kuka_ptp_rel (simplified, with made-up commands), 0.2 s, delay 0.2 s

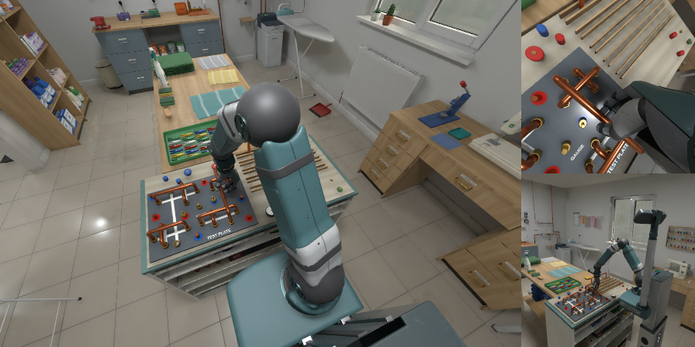R joints -14 28 115 38 103, 497 136 117, -2 60 -80, 1 -80 -60, 15, tips 14 32 124, 24 62 125, 6 62 125. Torso joints 727. Base. Head -21 51. Camera 11 147 792, 58 -22 -78, -35 -94 0

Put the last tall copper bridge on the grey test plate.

PTP_REL {A1 2.22, A2 -1.45, A3 -0.72, A4 2.20, A5 1.67}
GRIP(26.7)
